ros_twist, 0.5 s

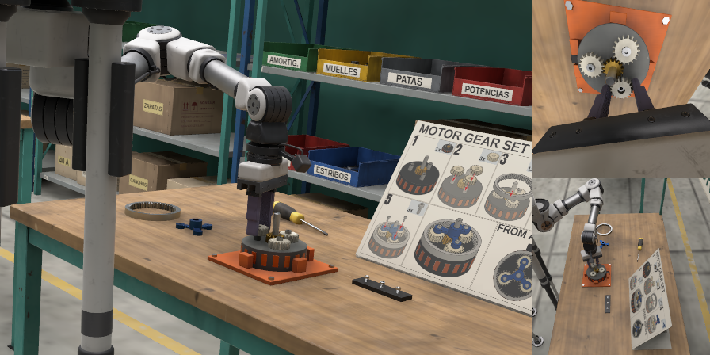R 428 -291 70, 0 0 -100, -100 6 0, 38. Base. Camera -1023 -893 464, 91 37 -19, 39 -92 9

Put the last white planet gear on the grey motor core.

twist: {linear: {x: 0.000, y: 0.000, z: -0.022}, angular: {x: 0.00, y: 0.00, z: 0.00}}
gripper: {position: 0.028}
cmd_vel: {linear: {x: 0.000, y: 0.000}, angular: {z: 0.000}}
